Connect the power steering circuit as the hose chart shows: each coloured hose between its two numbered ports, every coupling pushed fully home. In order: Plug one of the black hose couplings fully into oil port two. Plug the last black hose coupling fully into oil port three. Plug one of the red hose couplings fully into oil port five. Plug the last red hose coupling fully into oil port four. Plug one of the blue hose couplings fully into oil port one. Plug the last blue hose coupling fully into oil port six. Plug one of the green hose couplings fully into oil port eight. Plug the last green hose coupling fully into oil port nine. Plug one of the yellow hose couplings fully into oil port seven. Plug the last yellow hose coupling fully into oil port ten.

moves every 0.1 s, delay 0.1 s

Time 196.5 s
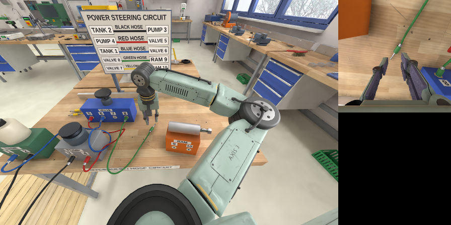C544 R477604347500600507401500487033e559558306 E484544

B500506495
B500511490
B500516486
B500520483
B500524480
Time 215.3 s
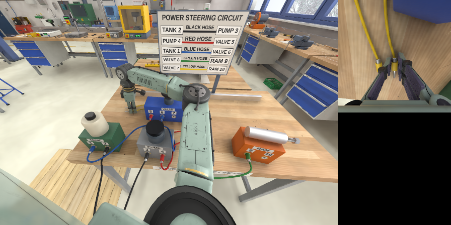C544 R442618381493600499514500401015e523562333 E522544

R500489501
R502478502
R510476509
R519481518500501500500
R526488525500502500500e504492498
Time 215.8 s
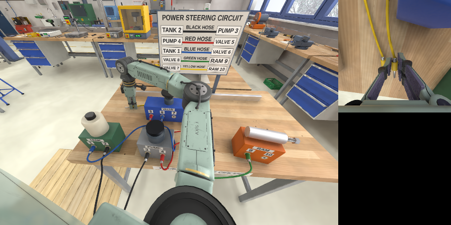C544 R445610384492600499514500401014e523560333 E522544

R530492527500502500500
R533494525500502499500
R535495522500503499500
R538496518501503500500
R541498514501504500500e521498494
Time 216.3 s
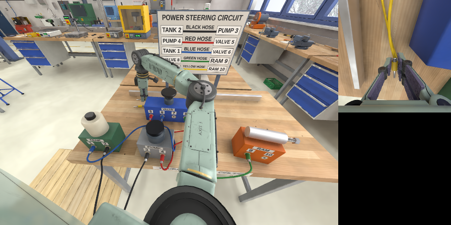C544 R462606397493600499509500400014e527558331 E522544

R543499509500505500500e524498492
R545499506500505499500e525499491
R544500504500504500500e525500491
R546500503500504500500e526499489
R546500501499505500500e525501489
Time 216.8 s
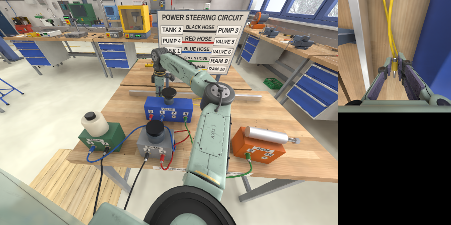C544 R486605401492600500501500400014e540558327 E522544

R545501500499505499500e524501487
R544501498500504499500e524500487
R545500496500504500500e526500484
R543499495500504500500e524500484
R544500495500505500500e523500484
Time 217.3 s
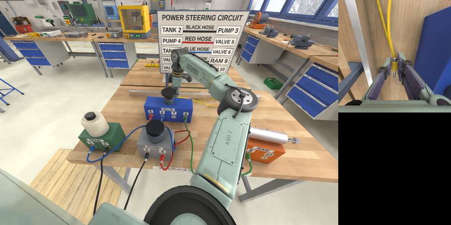C544 R510606400492600501493500400014e553558320 E522544

R544500494500505500500e522500484
R543500492499506500500e521500482
R542500487499509499500e522499480
R539500482500513499500e525499476
R535500477500517500500e527498471
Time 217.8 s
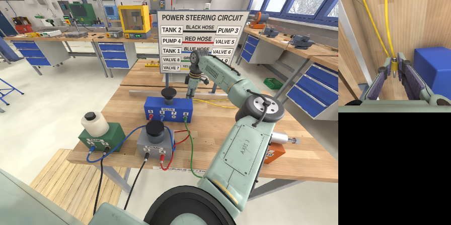C544 R533606394493600501479500402014e566558310 E522544

R530500473499519500500
R527500471499521500500
R525500470499522500500
R521500473499519500500e518496471
R516500479499514500500e513495476
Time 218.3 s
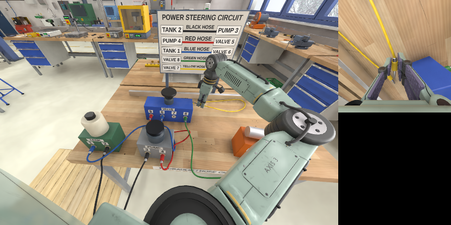C544 R549606380494600504445500417014e580557294 E522544

R508500489500508500500e507497486
hold
R500500500
hold
R499499499499501500500
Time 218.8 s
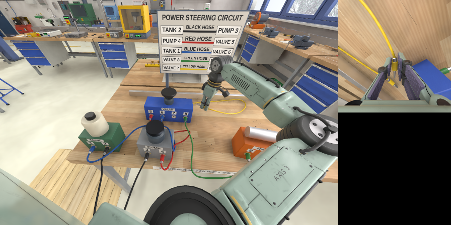C544 R552606375494600505437500423014e583556287 E522544

R497493491498505501500
R494487482498511502500
R492483473497515503500e506489481
R491482468496518504500e507488477
R490482467495519505500e506488477
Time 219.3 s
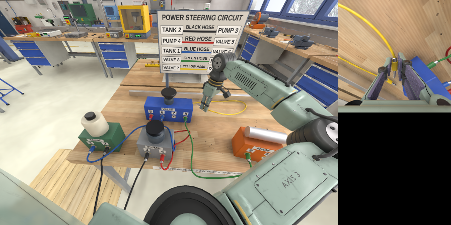C544 R549600367492600502424495435014e585553282 E522544

R489482467495520505500e506488475
R488481467496520505500e505487474
R487481468496520505500e504488474
R481481474496520506500e501488480
R475482480496520506500
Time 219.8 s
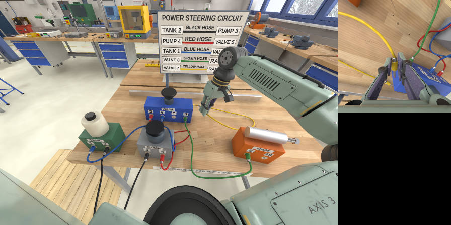C544 R542590349484599501407485467014e588547268 E522544

R472486484497519505500e501499494
R471492486498518505500e503506496
R473498488498517506500e503503493
R474503489499515506500e501498491
R474509491500511504500
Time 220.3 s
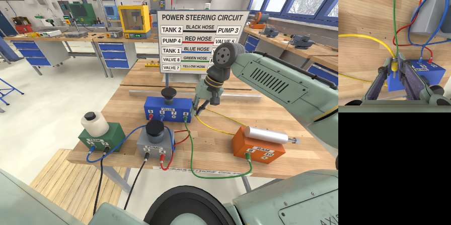C544 R528586341475597504403475501015e588545263 E522544

R475515494500507502500
R474520498
R473524501
R472526503e496502519
R475525503e496501517
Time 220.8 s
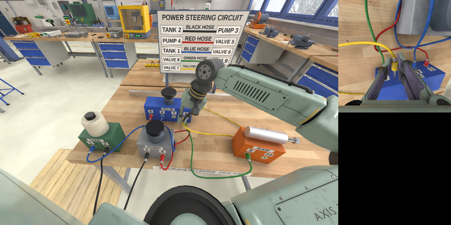C544 R513596340473596506404473509015e588545266 E522544

R480524502e497502514
R487522501e499505510
R492519501e500506507
R495516501e500506506
R497510500e500503503
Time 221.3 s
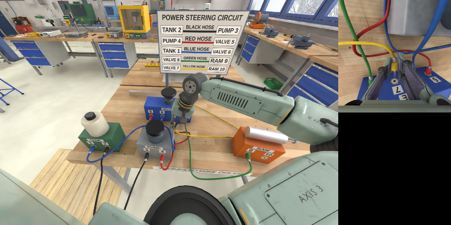C544 R505608341473596506404473509015e586547273 E522544

R499505500
hold
R500500500
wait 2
R500500502
R500499504501501500500
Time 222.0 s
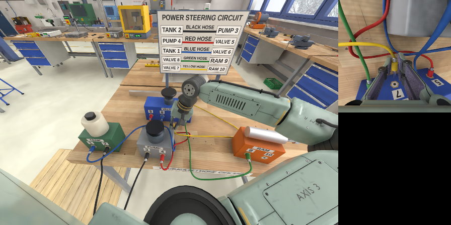C544 R505610341473596506404473509015e586547274 E522544

R500499505502501500500
R501498506503501500500
R501498506
R501499506
R500500506501500500500
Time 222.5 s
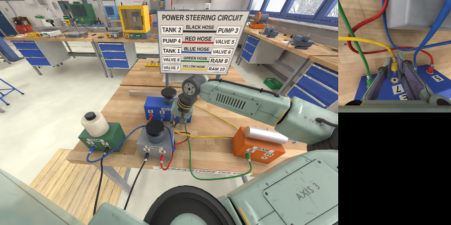C544 R505609344473596509404472509015e586547274 E522544

R500500506
R501500506
R501500506
R500501506
R500501506
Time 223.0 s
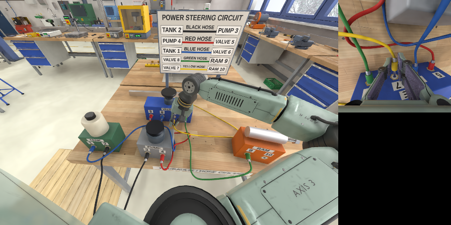C544 R505609347473596510404472509014e586548276 E522544

R501501506
R501501506
R501501506
R501501507e498497503
R501501507
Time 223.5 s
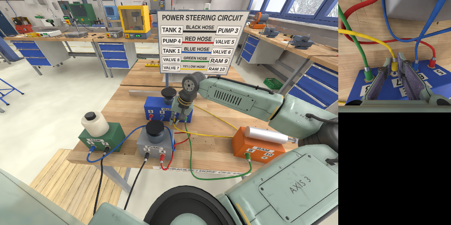C544 R506609349473596510404472509014e585549278 E522544

R501501508
R501501509
R501501510
R501501510
R501501510
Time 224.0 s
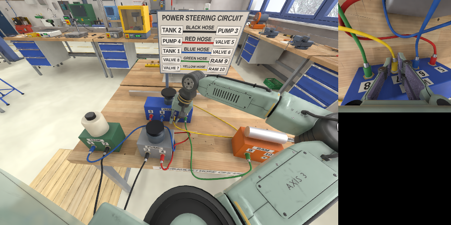C544 R506609352473596509404472509014e584548280 E522544

R501501509
R501501508
hold
hold
hold
